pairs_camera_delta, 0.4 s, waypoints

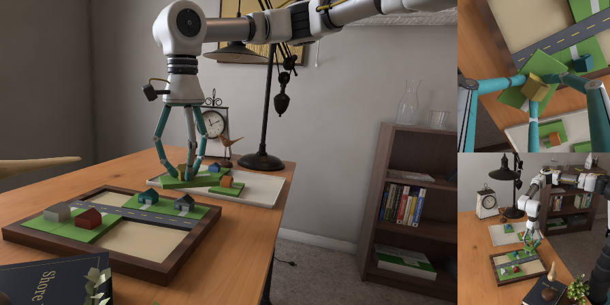R -92 44 577, -1 97 24, -38 -23 90, 29, tips 0 -21 199, 19 11 199, -18 10 199. Base. Camera 297, 7 -97 -22

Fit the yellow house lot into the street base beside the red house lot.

position x=-59 y=+12 z=-61 rotation rx=+3.1 ry=-35.7 rz=-8.5 grip=-15 thumb thumb_x=+0 thumb_y=+4 thumb_z=-1 index index_x=-9 index_y=-3 index_z=-2 middle middle_x=+10 middle_y=-3 middle_z=-3 | base forward=+0 left=+0 turn_left=+0.0
